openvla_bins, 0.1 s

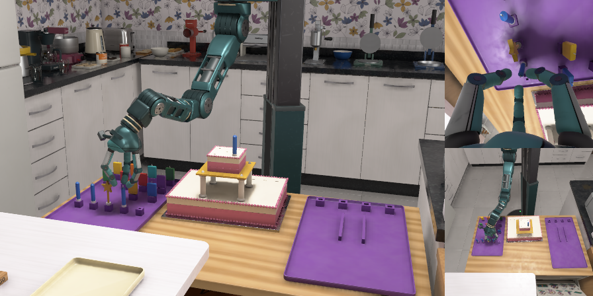R -288 96 1561, -9 98 18, 87 -1 49, 30, tips 0 -24 152, 20 12 153, -20 12 152. Base. Camera 653, 1 -96 -29

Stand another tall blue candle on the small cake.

128 134 130 129 128 128 17 128 129 127 125 127 126 130 127 126 128 128 128
